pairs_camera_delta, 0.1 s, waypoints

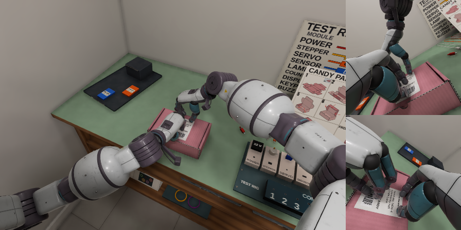R 61 7 910, -1 69 72, -81 -43 40, 26, tips 21 35 153, 30 81 155, 6 81 154. L 24 66 850, 20 28 94, -36 91 -19, 7, tips 21 -45 153, 30 -72 155, 6 -73 154. Base. Camera 1558, 1 -69 -72

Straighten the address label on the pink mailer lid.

R: position x=-4 y=+12 z=-2 rotation rx=-0.2 ry=+0.0 rz=-0.1 grip=+2 thumb thumb_x=+0 thumb_y=-1 thumb_z=+0 index index_x=+1 index_y=+3 index_z=+1 middle middle_x=+0 middle_y=+1 middle_z=+0 | L: position x=-1 y=+2 z=+3 rotation rx=+0.0 ry=-0.3 rz=+0.2 grip=+12 thumb thumb_x=-1 thumb_y=+11 thumb_z=+3 index index_x=+0 index_y=+0 index_z=+0 | base forward=+0 left=+0 turn_left=+0.0
